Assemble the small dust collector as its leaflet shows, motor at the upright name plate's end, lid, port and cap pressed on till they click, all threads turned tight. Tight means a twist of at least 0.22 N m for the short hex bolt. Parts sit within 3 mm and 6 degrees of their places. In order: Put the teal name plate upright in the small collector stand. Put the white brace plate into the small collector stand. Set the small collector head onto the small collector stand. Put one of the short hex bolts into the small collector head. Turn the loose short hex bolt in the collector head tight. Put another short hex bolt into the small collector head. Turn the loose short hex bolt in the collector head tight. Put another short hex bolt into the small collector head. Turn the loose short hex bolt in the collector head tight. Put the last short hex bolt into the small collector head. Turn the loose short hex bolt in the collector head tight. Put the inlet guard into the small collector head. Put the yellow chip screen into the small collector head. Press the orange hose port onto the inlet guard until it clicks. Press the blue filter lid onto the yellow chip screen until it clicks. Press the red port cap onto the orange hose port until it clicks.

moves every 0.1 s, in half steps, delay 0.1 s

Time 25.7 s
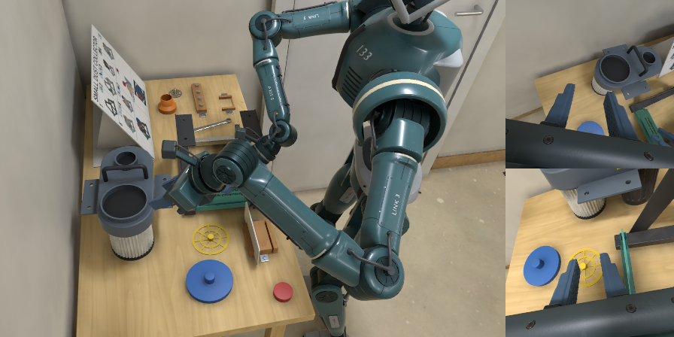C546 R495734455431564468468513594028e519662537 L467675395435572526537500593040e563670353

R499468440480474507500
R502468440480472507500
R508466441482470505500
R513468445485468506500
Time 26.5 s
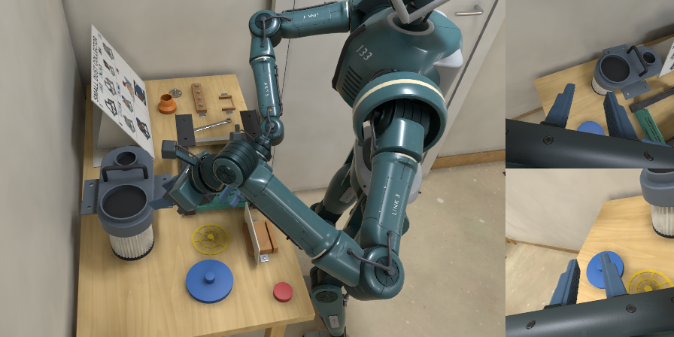C546 R498719429452544424428530562028e519662538 L467675395435572526537500593040e563670353

R530480467496466505500
R531484471499466506500
R533490477502466506500
R533494484505466507500
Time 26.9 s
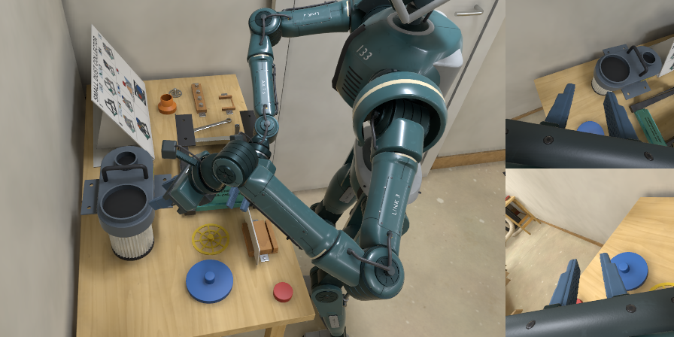C546 R505715421472541413413527541028e519660537 L467675395435572526537500593040e563670353

R532500490506468505500
R531504495509468506500
R527506501513468508500
R523510506516470509500
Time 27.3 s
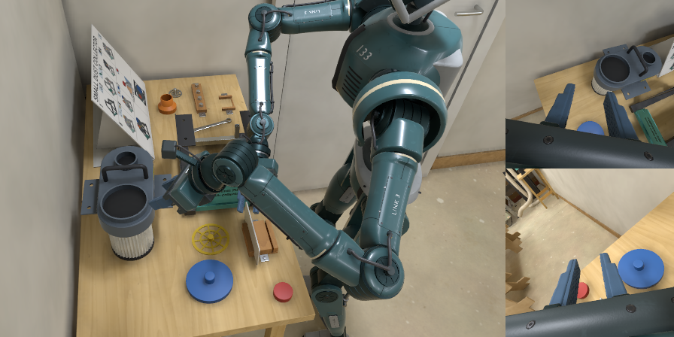C546 R512716419492545411404521520028e518656535 L467675395435572526537500593040e563670353

R520516511517472507500
R519520516520472508500
R510522522521474510500
R507524527524476510500
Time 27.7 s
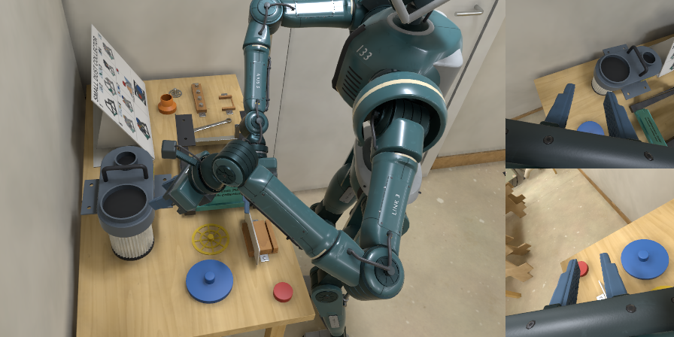C546 R516719422507557418401513501028e517647531 L467675395435572526537500593040e563670353

R500526532527480511500
R492526535528482512500
R487524538529482514500
R484522540528484512500
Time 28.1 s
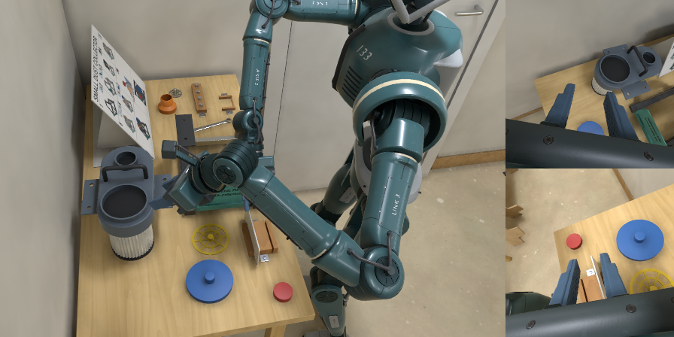C546 R516725429513573433401506487028e519637524 L467675395435572526537500593040e563670353

R482520537525488512500
R483516531522492511500e510478479
R487510524516494509500
R490506514508496504500
